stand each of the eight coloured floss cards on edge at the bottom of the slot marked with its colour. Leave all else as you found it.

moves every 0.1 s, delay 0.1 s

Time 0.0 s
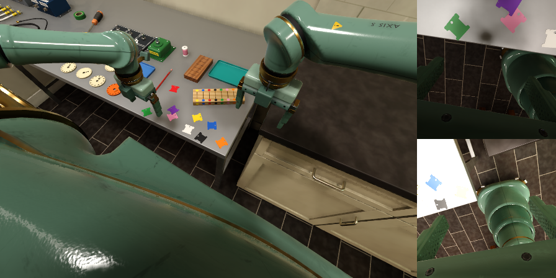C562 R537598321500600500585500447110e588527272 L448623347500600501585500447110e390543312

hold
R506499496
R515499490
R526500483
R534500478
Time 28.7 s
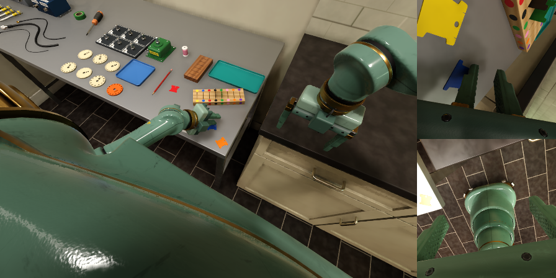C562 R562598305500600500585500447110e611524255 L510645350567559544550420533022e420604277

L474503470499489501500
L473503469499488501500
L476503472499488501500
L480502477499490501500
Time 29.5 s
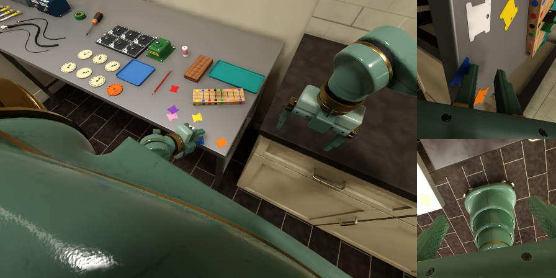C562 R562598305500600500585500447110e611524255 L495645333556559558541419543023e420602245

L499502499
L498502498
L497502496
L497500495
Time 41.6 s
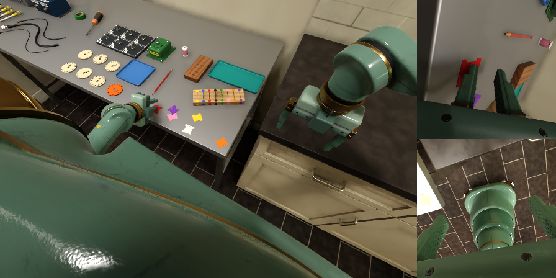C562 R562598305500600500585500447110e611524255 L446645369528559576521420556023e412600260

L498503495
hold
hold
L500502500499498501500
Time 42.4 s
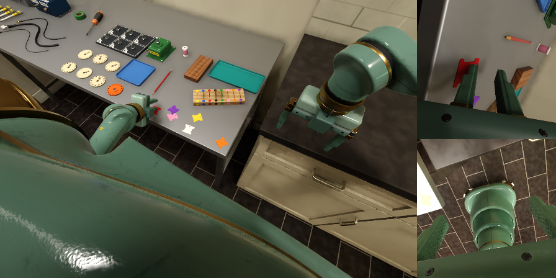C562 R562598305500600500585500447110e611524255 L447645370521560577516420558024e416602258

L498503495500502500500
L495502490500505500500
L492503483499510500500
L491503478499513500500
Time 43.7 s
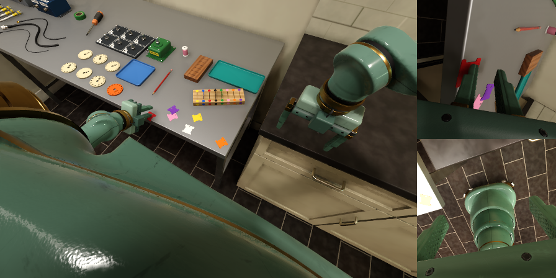C562 R562598305500600500585500447110e611524255 L443645361536560572528420553023e398589257

L496503492
L496502492
L498496495
L498492496500500499500
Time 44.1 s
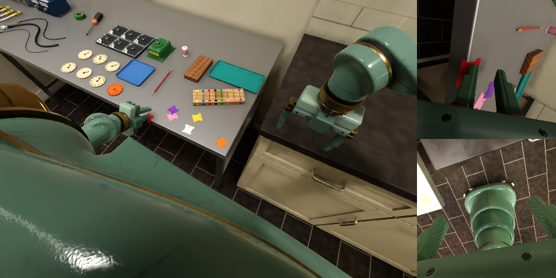C562 R562598305500600500585500447110e611524255 L442645359536560572528420553023e397588255

L496490491507500496500
L492493484514499493500
L490498481517498492500
L491503483517498492500
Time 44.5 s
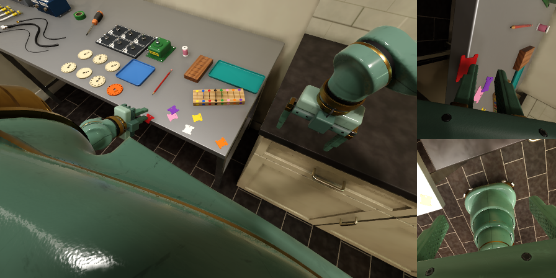C562 R562598305500600500585500447110e611524255 L440642355539551577523414545024e395584250

L493510487517498492500
L495515491516498493500
L498515496513498494500
L502512501509498495500
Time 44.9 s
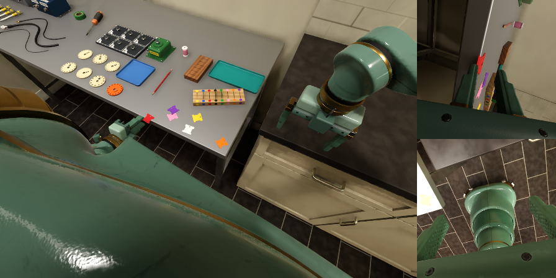C562 R562598305500600500585500447110e611524255 L437645349541530586513404526024e393583251

L505506508
L506501512
L505498510500500500500
L503498506
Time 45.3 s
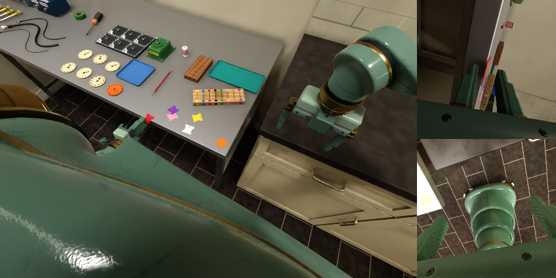C562 R562598305500600500585500447110e611524255 L438649352540518590508402516024e397588255

hold
hold
hold
L501498499
L501497498500500500476
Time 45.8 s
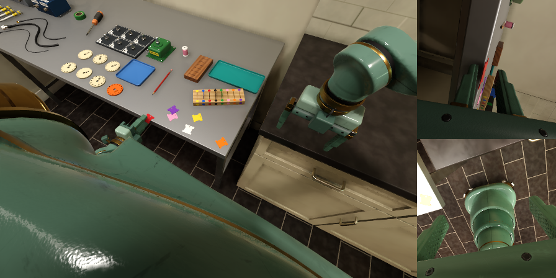C562 R562598305500600500585500447110e611524255 L439648353540518590507402516024e397588256

hold
hold
hold
L501498500
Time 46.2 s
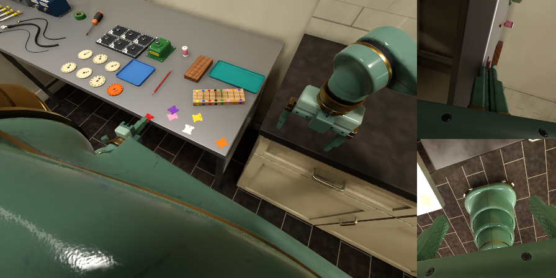C562 R562598305500600500585500447110e611524255 L439648353540518590508402516000e397588255

L505489502498503504500
L510480504496505509500
L520476509493508515500
L530478512491511520500
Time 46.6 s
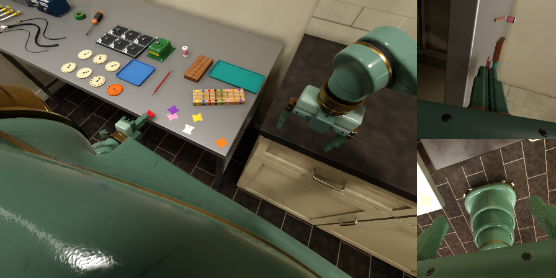C562 R562598305500600500585499447110e611524255 L442643354542525587517403520000e395586254

L537480513490513522500
L539483514490513523500e514517516
L539486514489513523500e512516532
L540486516489513523500
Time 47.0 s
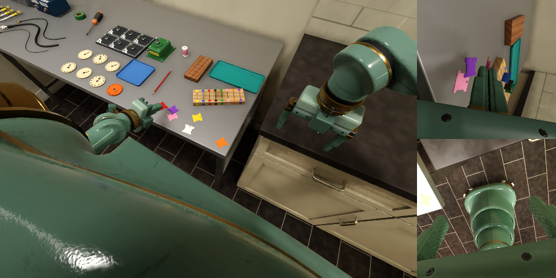C562 R562598305500600500585500447110e611524255 L457635360545550574550417526000e400590255

L541488516489513523500
L542489516490513523500
L541490515489513523500
L540492516489513523500
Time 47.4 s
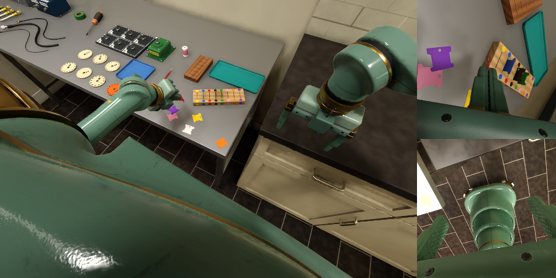C562 R562598305501600500585499447110e611524255 L475630367536573558577442525000e406595278

L539494517489513524500
L538496517490513523500
L538499517490513523500
L536504516490512522500
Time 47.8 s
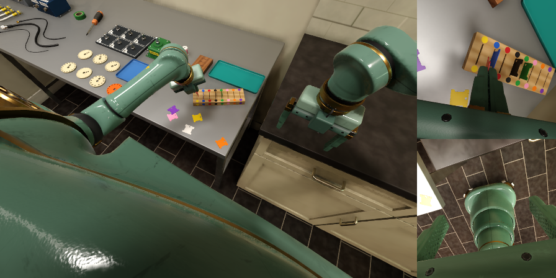C562 R562598305501600500585499447110e611524255 L491628374517590540595475516000e424595305

L529510514492510518500
L520514511495507513500
L510514506497504507500
L504511503
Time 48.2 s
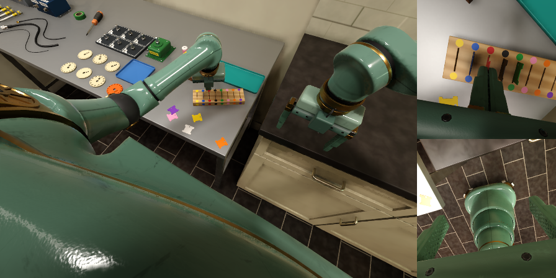C562 R562598305500600500585499447110e611524255 L502633380499596528600500505000e446591318

L500507501
hold
hold
hold
hold
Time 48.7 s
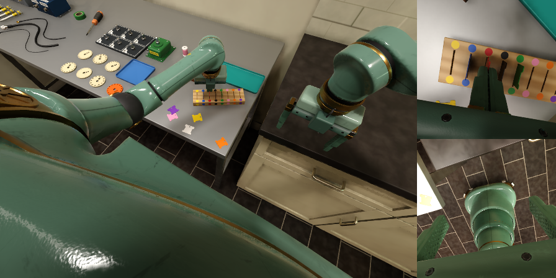C562 R562598305500600500585500447110e611524255 L502636380498596528600500505000e449591318

L500501500
L500503500
L500504499
L500504497
L500502495
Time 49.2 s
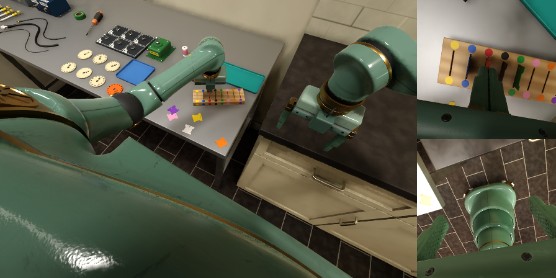C562 R562598305500600500585500447110e611524255 L502637380499596528600500505000e449591318

L500501495499499500500
L500501498496499500500
L500502500492500499500
L500503502493501499500
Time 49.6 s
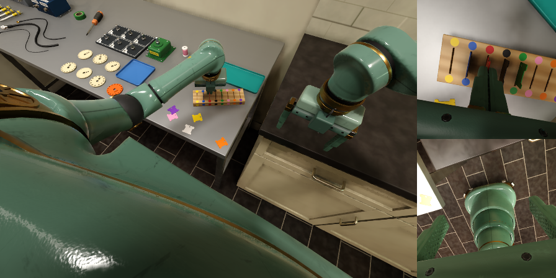C562 R562598305500600500585500447110e611524255 L502638379498597526600500506000e449591318

L500504502495500500500
L500504501
L500505501499500500500
L499506501499500500500
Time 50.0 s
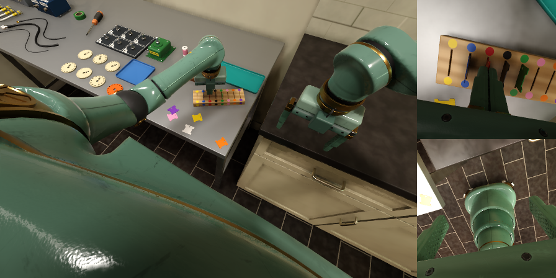C562 R562598305500600500585500447110e611524255 L502640380499598518600500505000e452590319

L499505501498500500500
hold
L500502500
hold
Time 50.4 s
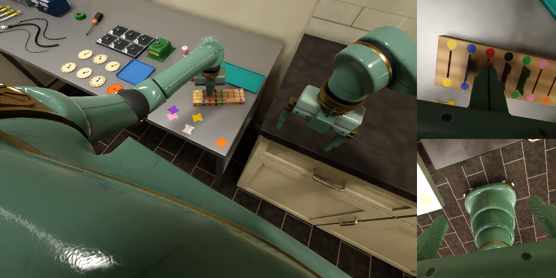C562 R562598305500600500585500447110e611524255 L502641380499599516600500505000e452589320

hold
L500500500
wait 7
L500500500500500500513
hold
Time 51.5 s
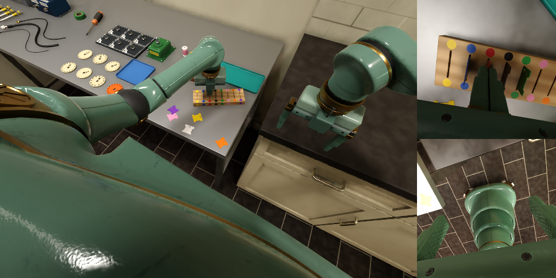C562 R562598305500600500585500447110e611524255 L502641380499599516600500505000e453589320

hold
hold
L500498499
L500488499
L500475498
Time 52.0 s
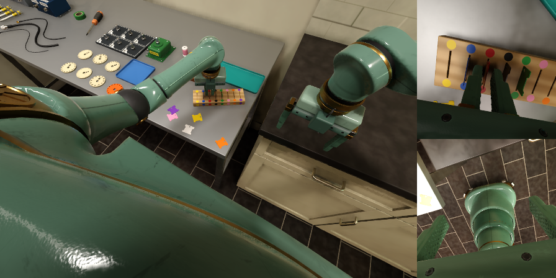C562 R562598305500600500585500447110e611524255 L502641380499599516600500505013e453589320

L503460490501498496500
L506452479502494490511
L509462468504490484500
L513482458505487479500
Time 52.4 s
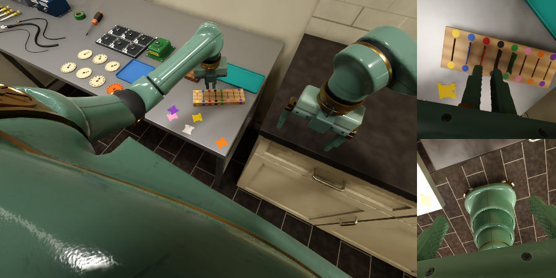C562 R562598305500600500585500447110e611524255 L504626376505598518599493509013e449590319

L516502452505485475500
L516515451505484473500
L516523452505484473500
L515526453505484474500
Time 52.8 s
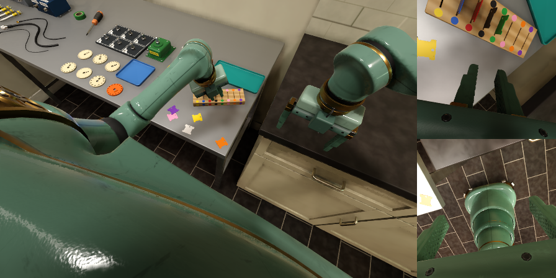C562 R562598305500600500585500447110e611524255 L510625358532590529588460526024e438601302

L515527455506484474500
L514527457507484474500
L511524465506487478500
L507520474504491484500
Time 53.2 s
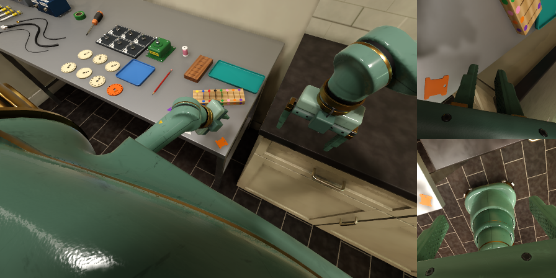C562 R562598305500600500585500447110e611524255 L517636340553571546560430539024e430608271

L504512486503495491500
hold
hold
hold
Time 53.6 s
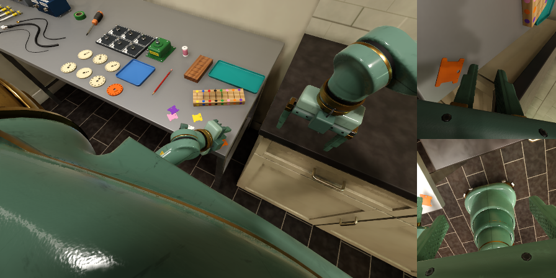C562 R562598305500600500585500447110e611524255 L519641333559560554545420540024e430608258

L499503499
L498510497499500500500
L497514495
L498513496
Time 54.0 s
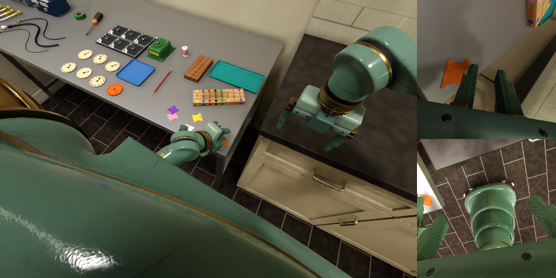C562 R562598305500600500585500447110e611524255 L518644332559560553545420540024e430608257

L499508497
L497506496499501500500
L495505491499502500500
L490503484499503501500
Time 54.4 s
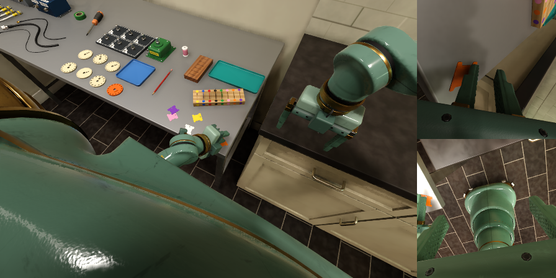C562 R562598305500600500585500447110e611524255 L518646332560559554544420540022e429607257

L488503480499503501500
L489503482499503501500
L493503487
hold
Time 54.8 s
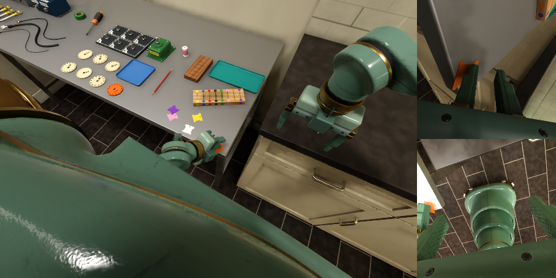C562 R562598305500600500585500447110e611524255 L514645325562559552545419537023e423605253

hold
hold
L498502497
L497502495499501501500
L497503494
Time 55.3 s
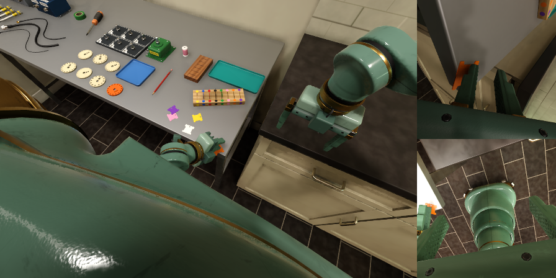C562 R562598305500600500585500447110e611524255 L513646324562559551546419538023e422604252

L497502495
L498497497
L498492497500500500500
L494490488504499494500
